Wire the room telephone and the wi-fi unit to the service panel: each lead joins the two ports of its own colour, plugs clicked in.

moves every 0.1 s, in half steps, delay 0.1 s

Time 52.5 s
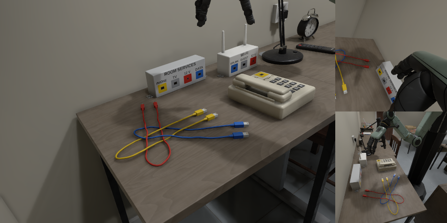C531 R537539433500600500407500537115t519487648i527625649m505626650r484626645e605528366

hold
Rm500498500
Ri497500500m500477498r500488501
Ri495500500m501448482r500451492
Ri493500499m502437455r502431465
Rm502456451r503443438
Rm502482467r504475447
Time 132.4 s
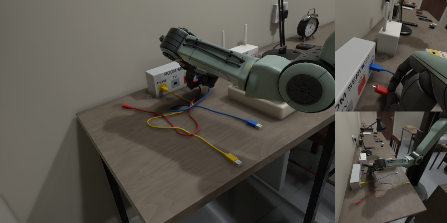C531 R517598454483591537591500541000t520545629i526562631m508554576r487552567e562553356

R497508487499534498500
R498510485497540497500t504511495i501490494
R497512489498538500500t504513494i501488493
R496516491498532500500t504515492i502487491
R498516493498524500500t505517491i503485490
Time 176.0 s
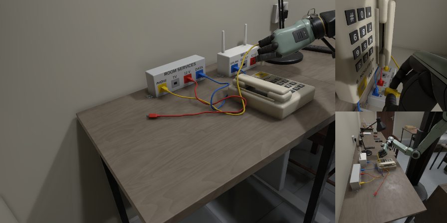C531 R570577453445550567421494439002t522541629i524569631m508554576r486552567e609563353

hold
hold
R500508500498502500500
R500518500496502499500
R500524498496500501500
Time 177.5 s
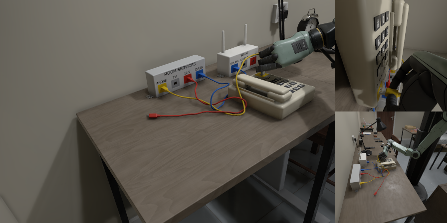C531 R570586452445553565421491440002t520541628i524569631m508554576r486552567e609563353

Rt503516493i503484491
Rt503517492i503483490
hold
hold
Ri504483489
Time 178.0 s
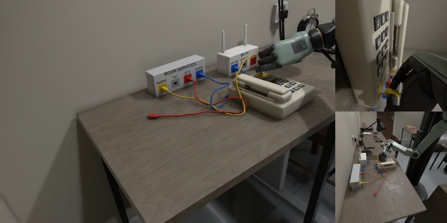C531 R570586453445554564421491440001t519541628i524570631m508554576r486552568e609563353

hold
hold
R500500500
R500494500
R498490500
R496490501t504513494i503486492r500500499
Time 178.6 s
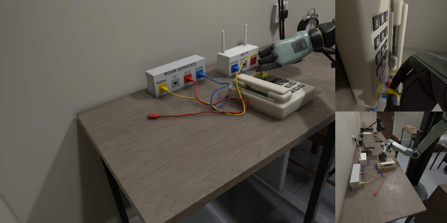C531 R570585453445554564421491440001t519541628i524570631m508554576r486552568e609563353

Rt503508496i502490494m500501499
Rt503507497i502491495
hold
Rm500500501
hold
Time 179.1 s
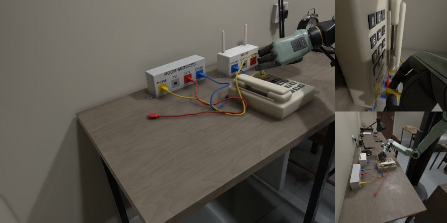C531 R570585453445554564421491440002t520541628i525569631m508555575r486552567e609563353

hold
R500504498
R500508498
R500510498
R500508500
R500506500
R500504500
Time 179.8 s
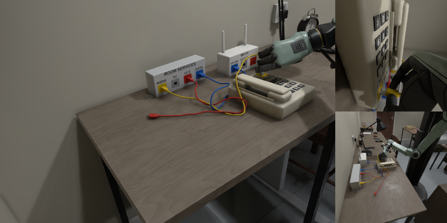C531 R570586452445554564421491440002t520541628i525569631m508555576r486552567e609563353

hold
Rt503510496i502490494r500500501
Rt503511495i502488493
Rt503513494i502486492
Rt503515493i502485491
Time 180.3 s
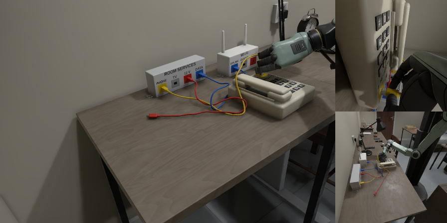C531 R570587452445554564421491440002t520541628i525569631m508555576r486552567e609563353

Rt503513494i503487492r500500499
Rt503509497i502491495m500500499
Rt503508497
Rt503509496
Rt503511495i502489493m500499501
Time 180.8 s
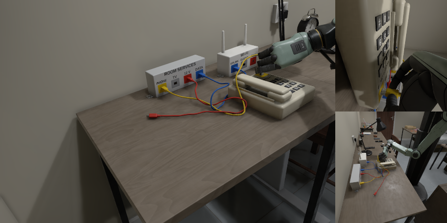C531 R570587452445554564421491440002t520541628i525569631m508555575r486552567e609563353

Rt503513494i502487492
R500502500t503514493i503485491
Rt503512495i503487493m500500499
R500508500499500504500i500489494
R502514500497500505500t503513494i498487493
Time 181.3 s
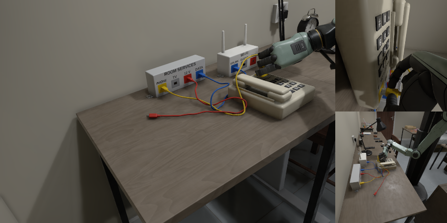C531 R570587452445554564421491440001t521541628i529569631m508554576r486552567e609563353

R502516500494500507500t504516493i501485491m500500501
R500516502491502510500t505518491i504482489
R500518500t505520490i504480488
R498522500497500503500t506522488i505478486
R498522500
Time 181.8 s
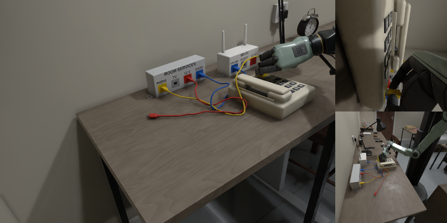C531 R570589452442553562421483441001t519541628i524570631m508554576r486552567e609563354

R498520500
Rt507522489r500500501
hold
hold
hold
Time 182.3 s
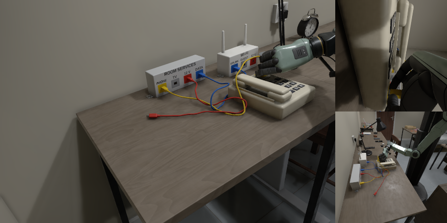C531 R570590452442552562421482441001t518542628i524570631m508554576r486552568e610563354

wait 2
R496512499t507520490i505480488r500499500
R496504499t505511495i502489493m500499505r500498504
R496500499t504500499i500501498m500500507r500497509
R496496501500500498500t504495501i499506499m500498510r500500508
R496486501506500491500t504495501i499507500m500499508r500499508
R498474501512500484500t503495501i499506500m500500506r500499507
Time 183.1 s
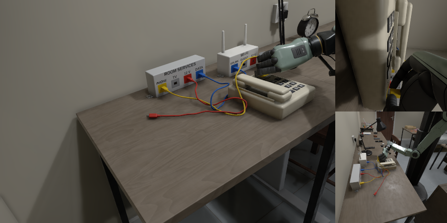C531 R570590453443553562421484441005t521539628i524574630m508552585r486550576e609563354

R497468503515500481500t501498500i500502500r500499503
R497468505515500481500t499500500
R497480503t499501500i500499500
R498494500503500497500
hold
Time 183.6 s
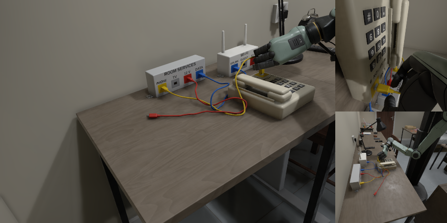C531 R569583454450554568420501440009t522536629i523577630m508553589r486549580e608563352

hold
R500500500i500498500
Rt500504500i501495500
hold
Ri500495500
Ri500495500
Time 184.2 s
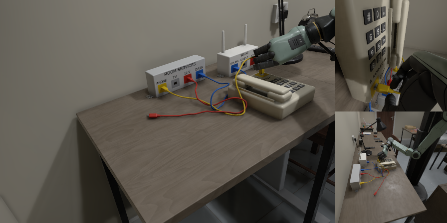C531 R569583454450554568420502440003t522540629i524572631m508553589r486549580e608563352

Rt500501500i500495500
Rt500503500i500499500
Rt500504500i500501500
Rt500499500i500499500
Rt501504497i502492496m500500498r500500498
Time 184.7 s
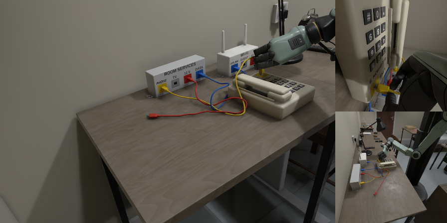C531 R569583454450554568420502440000t522543629i524570631m508553589r486549580e608563352

Rt501509495i502489494m500500496r500500496
hold
Rt501511495i502490495m500500496r500500496
Ri502489495m500500496r500500497
Ri502489494m500500496r500500497
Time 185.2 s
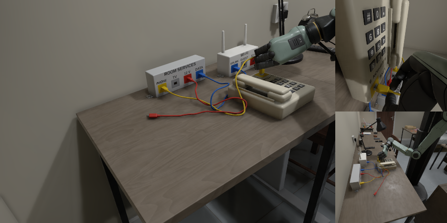C531 R569583454450554568420501440000t522542629i525568631m508553584r486549575e608563352

Rt501512494i502488493m500500496r500501497
Rm500500496r500501497
Rt502513493i503487493m500500496r500501497
R502506499r500501497
R503514497t502514493i503486492m500501498r500501497
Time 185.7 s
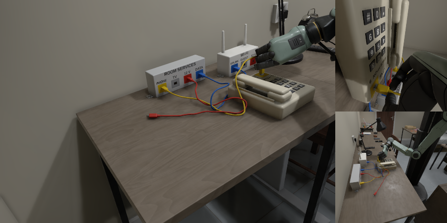C531 R569583453450553568420501440000t522542629i526568632m508553578r486550570e608563352

R503518497t502516491i501484490r500501498
R502522499t504518490i500482488m500501499
R502526500t505520489i499479486r500501499
R502524500t507522487i501478485
R500524500i503479487
